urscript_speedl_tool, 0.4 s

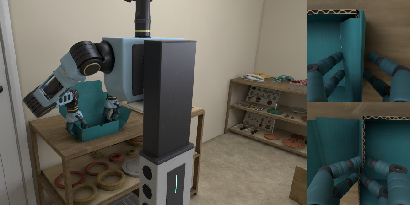R -246 511 1337, -6 100 4, -72 -1 -69, 0, tips 18 1 122, 19 13 129, -19 6 131, -19 -6 131. L -408 539 1189, 8 99 8, -74 11 -66, 41, tips 18 23 131, 19 -34 131, -19 -34 131, -19 16 131. Base. Camera 565, 1 28 96, 100 -2 0

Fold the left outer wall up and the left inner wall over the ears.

speedl(in_tool([0.000, 0.001, 0.000, 0.00, 0.00, 0.00]), a=5) # right
rq_move(255) # right
set_thumb([0.000, 0.000, 0.000]) # right
set_index([0.000, 0.000, 0.000]) # right
set_middle([0.000, 0.000, 0.000]) # right
set_ring([0.000, 0.000, 0.000]) # right
speedl(in_tool([0.001, 0.008, 0.006, -0.23, -0.01, -0.01]), a=5) # left
rq_move(255) # left
set_thumb([0.000, -0.044, -0.023]) # left
set_index([0.000, 0.067, -0.037]) # left
set_middle([0.000, 0.067, -0.038]) # left
set_ring([0.000, -0.065, -0.057]) # left
set_base([0.000, 0.000, 0.000])
